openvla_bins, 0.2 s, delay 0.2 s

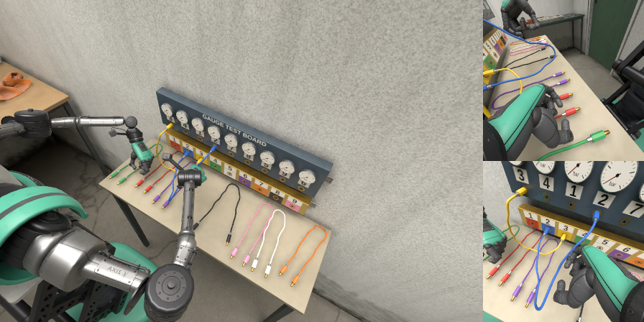R -223 80 957, -52 48 71, 45 -55 70, 15, tips 17 26 107, 17 68 108, 7 44 74, -10 40 66, -21 39 59. L -466 50 1092, -35 84 41, -83 -48 28, 15, tips 17 -26 106, 17 -68 107, 7 -43 74, -10 -40 66, -21 -39 60. Base. Camera 967, 8 -63 -77

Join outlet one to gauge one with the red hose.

112 133 137 138 95 90 40 128 128 128 128 128 128 128 128 128 128 128 128 128 128 128 128 128 128 128 128 128 41 128 128 128 128 128 128 128 128 128 128 128 128 128 128 128 128 128 128
